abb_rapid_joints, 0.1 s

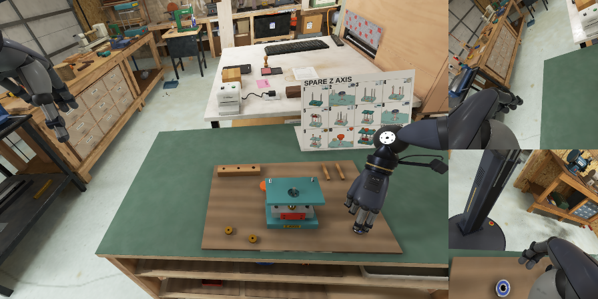R joints 31 69 -66 95 107 -66 -105, 333 -327 81, -1 0 -100, -42 91 0, 57, tips 15 11 125, 24 82 126, 6 83 125, -10 40 66, -21 39 60. L joints 85 45 -56 102 62 -97 46, 584 221 497, 0 0 -100, -100 0 0, 96, tips 15 12 123, 21 -106 124, 4 -106 125, -13 -107 122, -28 -104 102. Torso joints 906. Base. Camera 188 97 646, 72 -26 -64, -44 -89 -13
T_ROB_R: MoveAbsJ [31.4,68.5,-65.9,95.1,107.5,-65.9,-105.5], vmax, fine, tool0;
T_ROB_R: g_MoveTo 56.7;
T_ROB_R: Set_thumb [15.2,10.9,124.8];
T_ROB_R: Set_index [23.5,82.5,125.6];
T_ROB_R: Set_middle [6.0,82.7,125.3];
T_ROB_R: Set_ring [-10.0,40.3,66.2];
T_ROB_R: Set_little [-21.4,39.3,60.1];
T_ROB_L: MoveAbsJ [84.8,45.2,-56.0,101.9,62.5,-96.6,46.3], vmax, fine, tool0;
T_ROB_L: g_MoveTo 96.0;
T_ROB_L: Set_thumb [15.1,12.0,123.1];
T_ROB_L: Set_index [21.1,-105.7,124.2];
T_ROB_L: Set_middle [4.0,-106.2,125.3];
T_ROB_L: Set_ring [-12.5,-106.9,121.5];
T_ROB_L: Set_little [-28.1,-104.4,102.2];
Set_torso [905.5];
Set_base [0.0,0.0,0.0];

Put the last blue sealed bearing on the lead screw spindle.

T_ROB_R: MoveAbsJ [31.7,67.7,-68.6,92.9,108.2,-63.4,-107.9], vmax, fine, tool0;
T_ROB_R: g_MoveTo 58.0;
T_ROB_R: Set_thumb [15.3,9.9,124.9];
T_ROB_R: Set_index [23.6,82.9,125.6];
T_ROB_R: Set_middle [6.0,83.3,125.4];
T_ROB_R: Set_ring [-9.7,40.4,66.1];
T_ROB_R: Set_little [-21.4,39.3,59.6];
T_ROB_L: MoveAbsJ [84.7,45.3,-56.1,101.8,62.4,-96.5,46.2], vmax, fine, tool0;
Set_base [0.1,-0.1,0.0];
